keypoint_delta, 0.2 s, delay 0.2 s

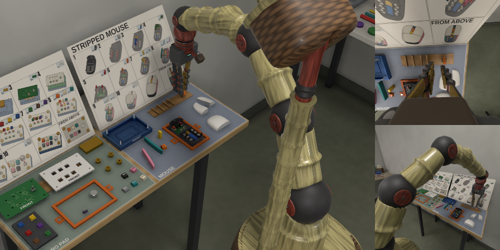R 52 1257 1598, 0 100 -1, 71 0 70, 18. Base. Camera 1327, 4 67 74, 100 -6 0

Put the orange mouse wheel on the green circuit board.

R505513526500499501500499502 B500500500
